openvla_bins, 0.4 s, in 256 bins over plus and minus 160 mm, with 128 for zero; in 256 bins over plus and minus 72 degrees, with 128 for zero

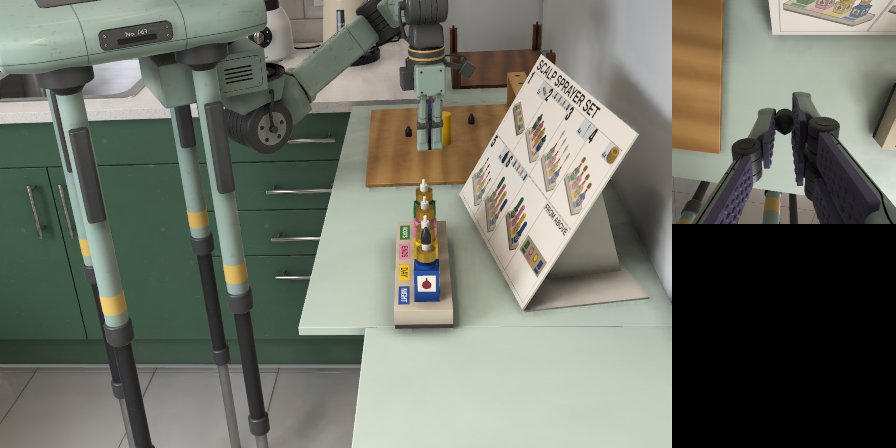R 170 -157 1548, 7 89 44, 9 44 -89, 12. Base. Camera 1585, -7 -89 -44

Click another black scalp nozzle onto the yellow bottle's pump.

106 143 62 128 128 128 0 128 128 128
